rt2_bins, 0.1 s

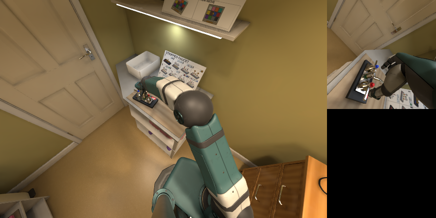R 356 644 210, 24 2 -97, 15 99 5, 49, tips 15 3 124, 15 91 126, 6 43 74. Base. Head 35 57. Camera -2 213 814, 45 31 -84, 57 -82 0

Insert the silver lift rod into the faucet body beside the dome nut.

0 125 122 129 128 130 124 93 128 118 128 128 137 127 128 128 128 128 128 128 128 128
